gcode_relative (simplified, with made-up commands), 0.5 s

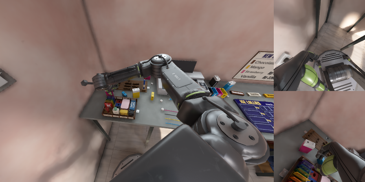R 551 -125 928, 2 -2 -100, 81 -59 3, 16, tips 15 31 124, 24 62 125, 6 62 125, -10 41 60, -22 40 55. L 110 188 631, -40 -54 -74, -85 -8 52, 96, tips 15 12 123, 21 -106 124, 4 -106 125, -13 -107 122, -28 -104 102. Base. Head -33 48. Camera 88 -41 1417, 56 -36 -74, -54 -84 0

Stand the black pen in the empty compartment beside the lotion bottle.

T1 G91 G1 X9.9 Y-109.9 Z18.5 A0.5 B0.6 C12.5 S20.7
T1 M100 (ring) 0.1 0.2 2.5
T1 M100 (little) -0.9 0.8 0.1
T2 G91 G1 X-0.2 Y-0.7 Z0.2
